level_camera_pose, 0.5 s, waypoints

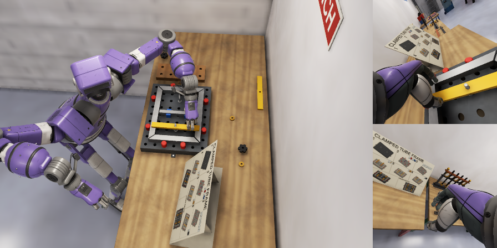R -367 1203 479, 0 100 0, 88 0 -47, 40, tips 15 19 124, 24 75 126, 7 75 126, -10 41 66. L -18 1405 978, 0 100 -2, -11 2 99, 42, tips 15 -18 124, 23 -75 126, 6 -75 125, -10 -41 63. Base. Camera 1529, -2 82 57, 100 2 0
R408801370500600500588500453040t500500500i500500500m500500500r500500500 L495851495500600498489502599042t500500500i500500500m500500500r500500500 B500500500

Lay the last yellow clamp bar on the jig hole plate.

L525856491502600497455504589042t500501500m501499501r500500503
